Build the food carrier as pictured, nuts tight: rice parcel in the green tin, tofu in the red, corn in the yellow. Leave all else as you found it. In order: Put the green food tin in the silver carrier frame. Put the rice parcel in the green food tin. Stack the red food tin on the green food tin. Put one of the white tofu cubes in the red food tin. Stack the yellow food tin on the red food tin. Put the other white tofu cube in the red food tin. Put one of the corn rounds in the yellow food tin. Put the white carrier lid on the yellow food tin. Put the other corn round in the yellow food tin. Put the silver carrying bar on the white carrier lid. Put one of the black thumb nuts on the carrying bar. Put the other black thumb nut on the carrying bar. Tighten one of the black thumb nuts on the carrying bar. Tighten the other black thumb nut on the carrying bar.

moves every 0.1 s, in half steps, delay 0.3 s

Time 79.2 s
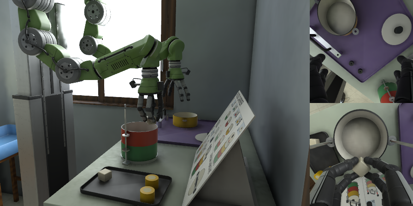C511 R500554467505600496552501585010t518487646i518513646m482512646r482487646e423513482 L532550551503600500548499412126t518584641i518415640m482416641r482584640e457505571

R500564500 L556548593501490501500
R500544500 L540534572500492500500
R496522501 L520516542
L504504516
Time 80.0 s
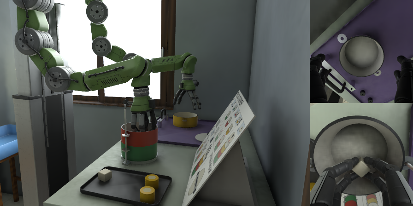C511 R496572470509599494552500585009t518487646i518513646m482512646r482487646e414520484 L550567584500600499558500419126t518584641i518415640m482416641r482584640e473505580

R500500497
R499500496 L499498496
R499500496
R497500497
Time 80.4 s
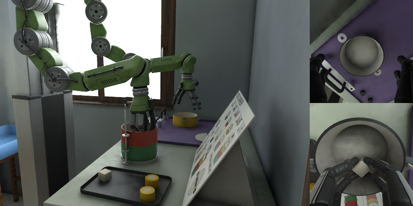C511 R495572470509599495552500585009t519487646i518513646m482512646r482487646e414520484 L550567584500600500558500419126t518584641i518415640m482416641r482584640e473505580

hold
hold
Ri500497499m500497499r500504499
Rt500501500i500499500m500499500r500502500
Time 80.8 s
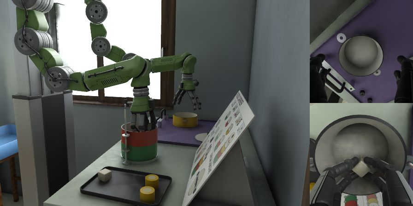C511 R496572469509599495552500585009t519487646i518513646m482512646r482487646e414520484 L550567583500600500558500419126t518584641i518415640m482416641r482584640e473505580

Rt500499500i500501500m500501500r500499500
Rt500498500m500501500
Rt500498500i500502500m500502500r500498500
Rt500497500i500503500m500503500r500497500
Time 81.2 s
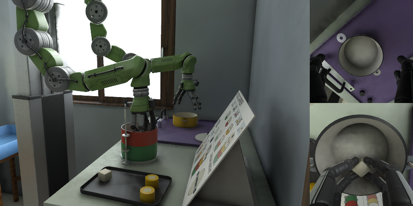C511 R496572469509599495552500585009t519488646i518513646m482512646r482487646e414520484 L550567583500600500558500419126t518584641i518415640m482416641r482584640e473505580

Rt500495500i500505500m500505500r500495500
Rt500495500i500505500m500505500r500495500
hold
Ri500502501
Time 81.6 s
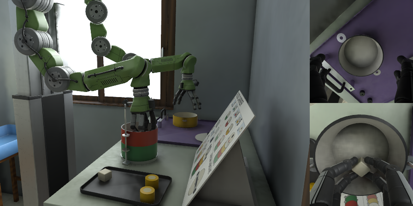C511 R495572469509599495552500585014t519485646i518515646m482515646r482485646e414520484 L550567583500600500558500419126t518584641i518415640m482416641r482584640e473505580

hold
R499480499501500501500i500501501m500501501
R499456499501500504500r500499500
R500434497503500506500
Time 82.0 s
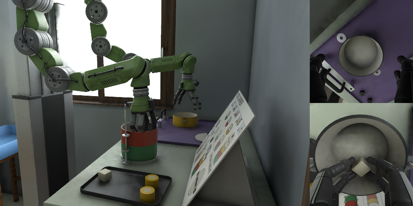C511 R496572469509599495552500585023t519480646i518519646m482519646r482481646e414520484 L550567583500600500558500419126t518584641i518415640m482416641r482584640e473505580

R504422496504500507500
R525436482505500509500
R544462468505500509500
R537486446504500507500
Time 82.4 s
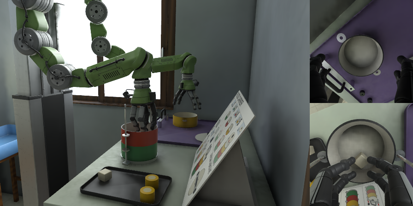C511 R496562469507600496552500585024t519480646i518520647m482520647r482480646e416518484 L550567583500600500558500419126t518584641i518415640m482416641r482584640e473505580

R511496427504500504500t500498501i500502500m500502500r500498501
R474498407t500497501i500503500
R440498395t500497500r500498500
R420500391
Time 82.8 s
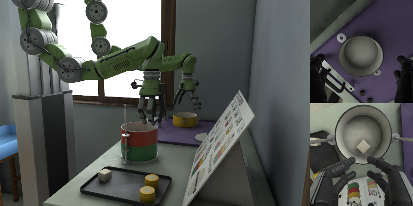C511 R503555461501600499552500585024t519480646i518520647m482521647r482480646e428511480 L550567583500600500558500419126t518584641i518415640m482416641r482584640e473505580

R417502394499500501500
R431508414499496501500
R447516443499492501500
R452528466499470501500
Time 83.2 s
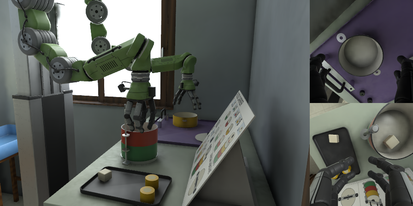C511 R491556440501600501552499585030t519477647i518523647m482522647r482478646e424511473 L550567583500600500558500419126t518584641i518415640m482416641r482584640e472506580

R447540475499446501500
R440554482500428500500
R432564489499420499500
R439560494499428499500 L497498500
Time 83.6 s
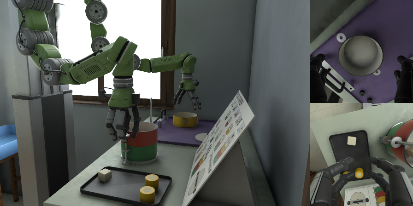C511 R480560428500600500539500592030t519477646i518523647m482522647r482477646e417513470 L550567583500600500558500419126t518584641i518415640m482416641r482584640e473505580

R453546497499446501500
R475524496499470501500
R490510498500488500500
hold
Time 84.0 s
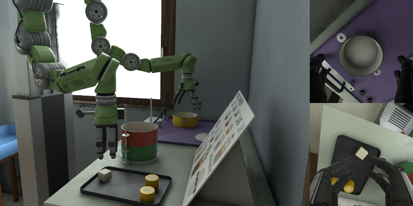C511 R468572426501600501489500599030t519477646i518523647m482522647r482477646e408517474 L550567583500600500558500419126t518584641i518415640m482416641r482584640e473505580

hold
hold
hold
L496498501
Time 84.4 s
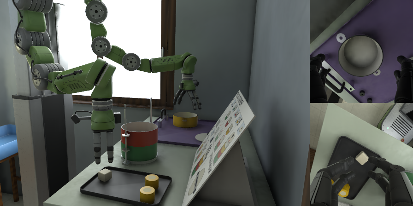C511 R466574426500600501480499598030t519477646i518523647m482522647r482477646e406518474 L550567583500600500558500419126t518584641i518415640m482416641r482584640e473505580

R496496501 L494496503
hold
hold
hold
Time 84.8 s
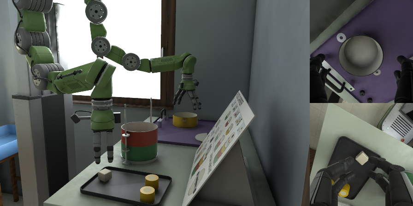C511 R466574426500600501480500598030t519477646i518523647m482522647r482477646e406518475 L550567583500600500558500419126t518584641i518415640m482416641r482584640e473505580

R500522503500504500500 L494522497
R501544504499508501500 L493546496
R500558503499508501500 L492560494
R501554501499506499500 L494558497
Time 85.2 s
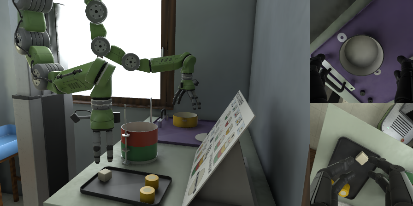C511 R465574426500600501480500598030t519477646i518523647m482522647r482477646e406518475 L550566583500600500558500419126t518584641i518415640m482416641r482584640e472506580

R497546503 L494550500
R499532501t500502500i500497500m500496500r500502500 L497534500501500499500t500497502i500504502m500504502r500498502
R496516501t500508500i500491500m500491500r500508500 L499516501t500491505i500509505m500509505r500492505
Rt500512500i500488500m500492500r500511500 Lt500488506i500512506m500513506r500488506
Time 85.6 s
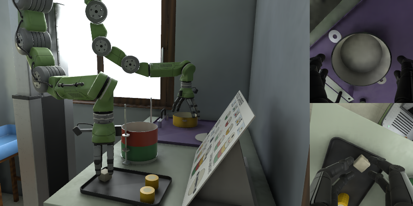C511 R466586426500600500485500599030t519477646i518523647m482522647r482477646e406520475 L549579582500600500558500418126t518584641i518415640m482416641r482584640e472509580

Rt500507500i500494499m500494499r500506500 L499498501t500490503i500511504m500511504r500487504
Rt500505500i500495499m500495499r500505500 Lt500498500i500501500m500502500r500492502
Rt500502499i500496498m500495498r500503499 Lt500493502i500516505m500516505r500484505
Rt500504498i500492497m500492497r500506497 Lt500480506i500538508m500538508r500465508
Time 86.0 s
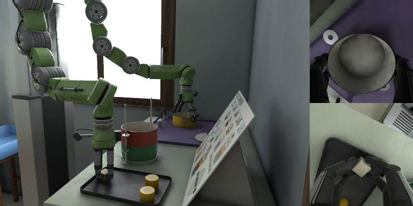C511 R466589427500600500485500599013t519486647i518515647m482515647r482485647e406521475 L549582583500600500558500419126t518575646i518423645m482424645r482577645e472510580

Rt500502498i500494498m500495498r500504498 L497498500t500468506i500556505m500555505r500447505
R500496500t500502499i500496499 L497496500t500467506i500553505
R500478500 L497480500500502500500i500551504m500551504
R499456499 L499454499500506500500
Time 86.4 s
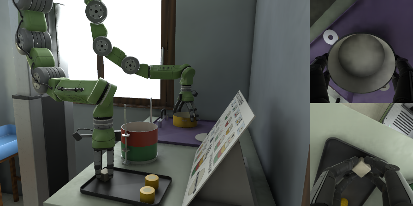C511 R466589427500600500485500599010t519487646i518513646m482513646r482487646e406521475 L549582583500600500558500419126t519574646i518427646m482427646r482574645e472510580

R500434500 L496420493500510500500
R501422501500502500500 L488396481500514500500
R510428502500516500500t500503499i500496499r500504499 L469396449500518500500
R524438502501532501500i500495498r500505498 L453408418499520501500
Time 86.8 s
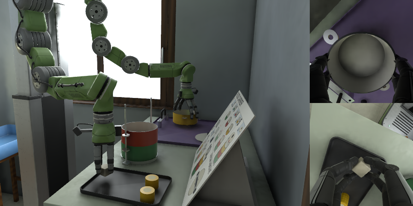C511 R466583426500600500485500599010t519487646i518513646m482513646r482487646e406520475 L549576582500600501556500417126t519574646i518427646m482428646r482573646e471509580

R547434503501558501500i500496499 L444420396500520503500
R562426505500576500500i500497499m500497499r500503499 L442424388499518501500
R565434514500578500500i500496499m500496499r500504499 L439426385499518501500
R557448523501566499500t500503499m500495499 L438426386499518501500
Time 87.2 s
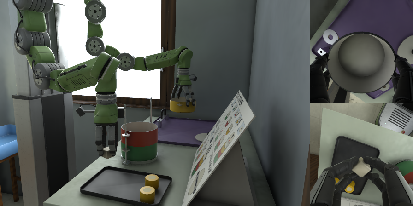C511 R470569427500600500501500600009t519487646i518512646m482513646r482487646e408517474 L542557571501600500545500411126t519574646i518427646m482428646r482573646e466505576

R551464537501542499500i500495498m500495498r500505498 L437426389500520503500
R552474553500518500500e520496501 L439430393500518503500e483450470
R561486580i500496499m500496499r500504499 L449442413499516501500e488454476
R571492603i500497499m500497499r500503499 L463458436499510501500
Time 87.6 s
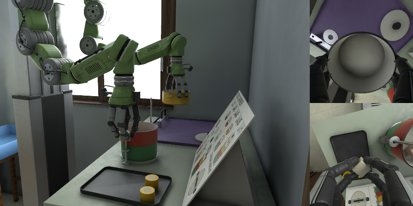C511 R481557429500600500546500589009t519487646i518512646m482513646r482487646e418513470 L532544550501600501535500406126t519574646i518427646m482428646r482573646e459501570

R572498613 L480478467499506501500
R561498613
R519498603504500502500i500496498m500496498r500504498
R471498590507500507500i500495498m500495498r500505498
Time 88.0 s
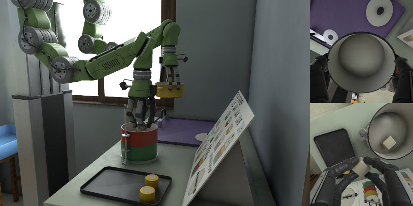C511 R496554447499600499553501585009t519487646i518512646m482513646r482487646e425511473 L521532531501600501524501403126t519574646i518427646m482428646r482573646e456493565

R428498572508498509500 L494496500
R409504558508498509500t500504499
R425526537507500507500
R455552520504500507500 Lt499467505i501551504m501551504r501449504
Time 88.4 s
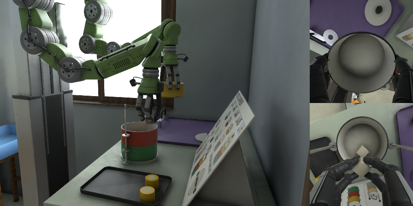C511 R498554468496600502553501585009t519487646i518512646m482512646r482487646e428511480 L522531531500600500523500403126t519574646i518427646m482428646r482573646e456492565

R481570506t500502499i500496499m500497499r500504499
R496572501i500497499r500503499
R500556500
R497534500i500496499r500504499
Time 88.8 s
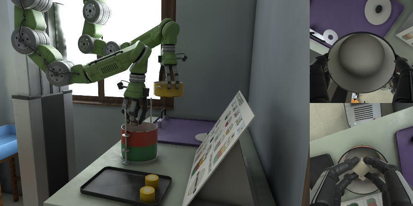C511 R485561475491599505553501585009t519488646i518512646m482512646r482487646e417515484 L520531531500600500523500403126t519574645i518427646m482428646r482573646e456492565

R494514500t499503499m500496499
Rt499502499i500497499m500497499r500503499 Li501551505m501551505r501449505
Li501551505m501551505r501449505
Li501551505m501551505r501449505
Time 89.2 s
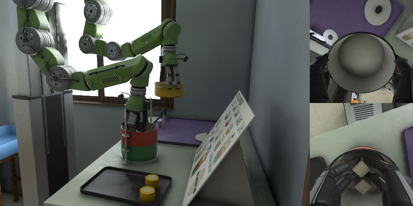C511 R485572475490599505553501585009t519487646i518512646m482512646r482487646e415520484 L521531531500600500523500403126t519574645i518427646m482428646r482573646e456492565

Lt499467506i501551505m501551505r501449505
Li501551505m501551505r501450505
R500500500 L500498500i501551505m501551505r501450505
Lt499466506i501551505m501551505r501450505
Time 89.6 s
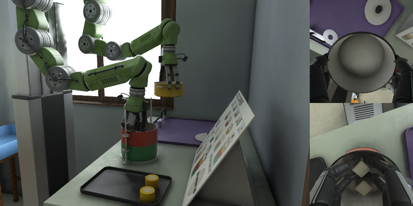C511 R485572475491599505553501585009t518487646i518512646m482513646r482487646e415520484 L521531531500600500523500403126t519574645i518427646m482427646r482573646e456492565

Li501551505m501551505r501450505
Li501551505m501551505r501450505
Li501551505m501551505r501450505
Li501551505m501551505r501450505
Rt500501500i500498500m500499500r500501500 Li501551505m501551505r501450505
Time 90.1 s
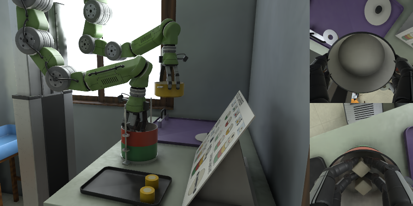C511 R485572475491599505553501585009t518487646i518512646m482512646r482487646e415520484 L521531530500600500523500403126t519574645i518427646m482427646r482573646e456492565

Rt500499500i500500501m500500501r500500501 Li502551505m502550505r502450505
Ri500501500m500501500r500499500 Li502551505m502550505r502450505
Rt500498500i500502500m500502500r500498500 Lt498466506i502551505m502550505r502450505
Rt500498500i500503500m500503500r500497500 Li502551505m502550505r502450505
Rt500497500i500503500m500503500r500496500 Li502551505m502550505r502450505
Rt500495500i500506500m500505500r500495500 Li502551505m502550505r502450505
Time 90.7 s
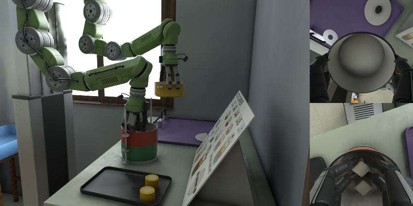C511 R485572475491599505553501585011t518486646i518513647m482513647r482486646e415520484 L521531531500600500523500403126t519574645i518427646m482427646r482573646e456492565

Rm500505500 Li502550505m502550505r502450505
Lt499465506i502550505m502550505r502450505
Rr500498500 Li502550505m502550505r502450505
R499486501 Li502550505m502550505r502450505
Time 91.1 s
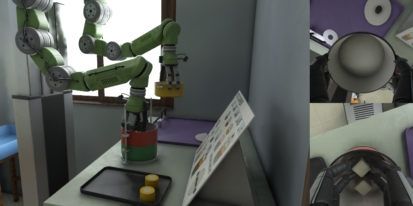C511 R485572475491599505553501585020t518481646i518518647m482518647r482482646e415520484 L521531530500600500523500403126t518574645i518427646m482427646r482573646e456492565

R499466501500500497500 Li502550505m502550505r502450505
R500442500499500496500 Li502550505m502550505r502450505
R499424499497500494500 Li502550505m502550505r502451505
R516428491496500496500 Li502550505m502550505r502451505
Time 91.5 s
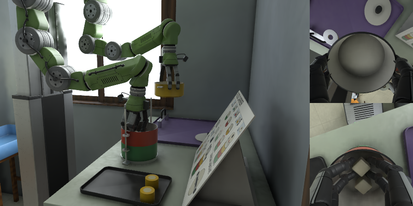C511 R485570475491599505553500585024t518480646i518520647m482520647r482480646e415520484 L521531530500600500523500403126t518574645i518427646m482427646r482573646e456492565

R539454477496500496500e540472490 Li502550505m502550505r502451505
R567480460496500496500e559474484 L495492486i502550505m502550505r502451505
R584494444496500493500 L490478460i502550505m502550505r502451505
R573498423496500493500t500494501i500506500m500506500r500494501 L479466424i502550505m502550505r502451505
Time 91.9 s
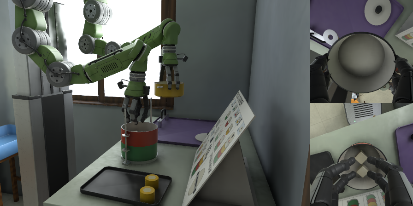C511 R487557473495600503553500585024t518480646i518520647m482520647r482479646e416516484 L521531531500600500523500403126t518574645i518427646m482427646r482573646e456492565

R537498405497500494500t500493501i500507500m500507500 L463458387i502550505m502550505r502451505
R497498391t500494500r500495500 L450462361i502550505m502550505r502451505
R465498380499500496500e501500475 L440476351i502550505m502550505r502451505e511470427
R454502374e487500454 L437488348i502550505m502550505r502451505e507468422
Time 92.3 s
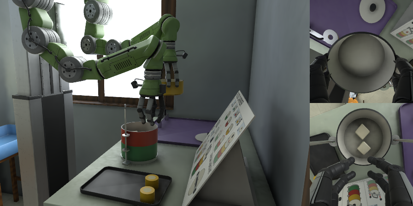C511 R503555460498600501552501585030t518477647i518523647m482523647r482477647e429511479 L519527520500600500523500403126t518574645i518427646m482427646r482573646e457489561

R456510374r500499500e493494449 L435496348i502550505m502550505r502451505e506476415
R473524377497492497500e503488448 L438504363t499464506i502550505m502550505r502451505e503490418
R494542382493480496500 L440518392i502550505m502550505r502451505
R511556389492472494500 L444534437i502550505m502550505r502451505
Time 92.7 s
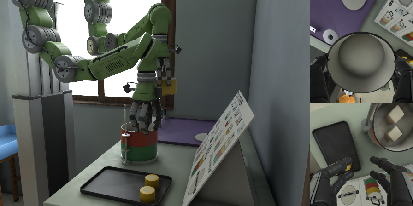C511 R498556439500600500552500585038t518473647i518527647m482527647r482474647e429510470 L509523493500600501523501403126t518574645i518427646m482427646r482573646e459483547

R519564395490468493500 L447550487i502550505m502550505r502451505
R520558410490472493500 L456558517i502550505m502550505r502451505
R515542434492480494500 L470550520i502550505m502550505r502451505
R510524461493488496500 L485532514i502550505m502550505r502451505
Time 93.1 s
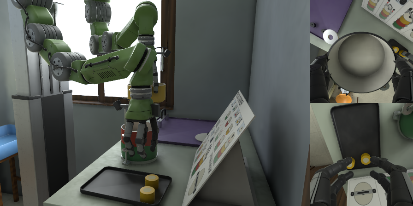C511 R496566410503600498540500592038t518473647i518527647m482527647r482473647e431507459 L495528469500600501523501403126t518574645i518427646m482427646r482573646e457483533

R505510485 L496516507i502550505m502550505r502451505
R501502499499498499500 Li502550505m502550505r502451505
Li502550505m502550505r502451505
Li502550505m502550505r502452505
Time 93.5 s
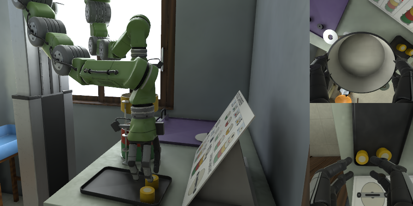C511 R499574398506600495527503596038t518473647i518527647m482527647r482473647e436502450 L490537472500600500523500403126t518573645i518427646m482427646r482573646e453491538

Li502550505m502550505r502452505
Li502550505m502550505r502452505
R500496506 L497496506i502550505m502550505r502452505
R500496506 Li502550505m502550505r502452505
Li502550505m502550505r502452505
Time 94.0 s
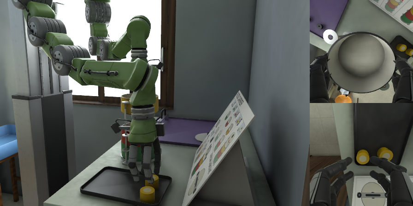C511 R499574397507600495527503596038t518473647i518527647m482527647r482473647e436502450 L490537472500600500523500403126t518574645i518427646m482427646r482573646e453492538

R498496504 Lt499463506i502550505m502550505r502452505
Li502550505m502550505r502452505
Lt499465506i502547505m502547505r502454505
L498498504t499470506i502539506m502539506r502463506
L498500504499500501500t499474506i502533507m502533507r502468507
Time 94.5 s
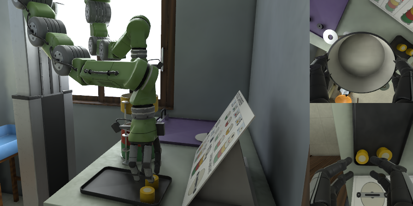C511 R500574398507600495527503596038t518473647i518527647m482527647r482473647e436502450 L490537472500600500523500403126t518574645i518427646m482427646r482573646e453492538

L498504504t499476505i502530506m502530506r502472506
L498508504t499478505i502528506m502527506r502475506
L498512504t499479505i502526506m502526506r502476506
L500512503t499480505i502525506m502525506r502478506
L500510503t499481505i502524506m502524506r502479506
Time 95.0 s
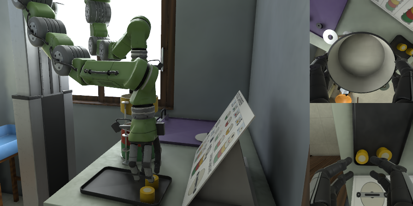C511 R500574398507600495527503596038t518473647i518527647m482527647r482473647e436502450 L490538472500600500523500403126t518574645i518426645m482427646r482573646e453492538

L498508504t499482505i502523506m502523506r502480506
L498510504i502523506m502523506r502480506
L498510504t499482505i502522506m502522506r502480506
L499508501i502522506m502522506r502480506
